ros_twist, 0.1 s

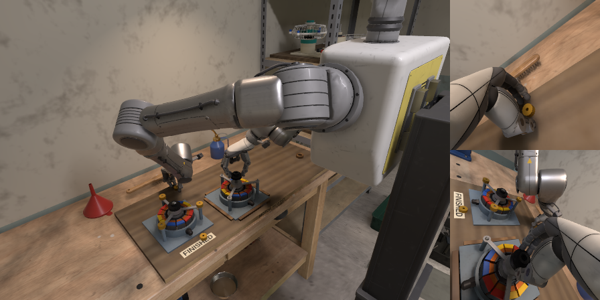R 461 53 137, 0 3 -100, 72 69 2, 34, tips 14 25 134, 26 75 135, 7 74 135, -12 47 60. L 690 196 34, 0 -1 -100, -100 0 0, 39, tips 14 -23 134, 25 -78 135, 7 -78 135, -11 -43 72. Base. Camera -173 654 709, 67 -58 -47, -67 -74 -4

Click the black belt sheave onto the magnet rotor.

right_twist: {linear: {x: 0.000, y: 0.001, z: -0.044}, angular: {x: 0.00, y: 0.00, z: 0.00}}
right_gripper: {position: 0.019}
right_thumb: {thumb_x: 0.000, thumb_y: 0.000, thumb_z: 0.000}
right_index: {index_x: 0.000, index_y: 0.000, index_z: 0.000}
right_middle: {middle_x: 0.000, middle_y: 0.000, middle_z: 0.000}
right_ring: {ring_x: 0.000, ring_y: 0.000, ring_z: 0.000}
left_twist: {linear: {x: 0.000, y: 0.000, z: 0.000}, angular: {x: 0.00, y: 0.00, z: 0.00}}
left_gripper: {position: 0.039}
left_thumb: {thumb_x: 0.000, thumb_y: 0.000, thumb_z: 0.000}
left_index: {index_x: 0.000, index_y: 0.000, index_z: 0.000}
left_middle: {middle_x: 0.000, middle_y: 0.000, middle_z: 0.000}
left_ring: {ring_x: 0.000, ring_y: 0.000, ring_z: 0.000}
cmd_vel: {linear: {x: 0.000, y: 0.000}, angular: {z: 0.00}}
